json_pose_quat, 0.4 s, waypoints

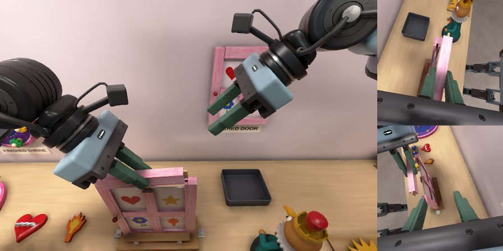R 448 -53 1172, 6 65 -76, 100 -6 3, 52. L 372 82 1095, 0 -59 -81, -100 -1 1, 17. Base. Camera 187 -1 1354, 79 -1 -61, -1 -100 0
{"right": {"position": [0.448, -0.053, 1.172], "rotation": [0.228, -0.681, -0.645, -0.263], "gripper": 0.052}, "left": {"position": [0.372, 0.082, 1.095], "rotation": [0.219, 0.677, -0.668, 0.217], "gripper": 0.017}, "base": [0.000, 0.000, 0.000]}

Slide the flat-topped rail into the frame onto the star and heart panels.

{"right": {"position": [0.448, -0.051, 1.172], "rotation": [0.225, -0.677, -0.646, -0.271]}, "left": {"position": [0.372, 0.082, 1.096], "rotation": [0.218, 0.677, -0.668, 0.218], "gripper": 0.000}}
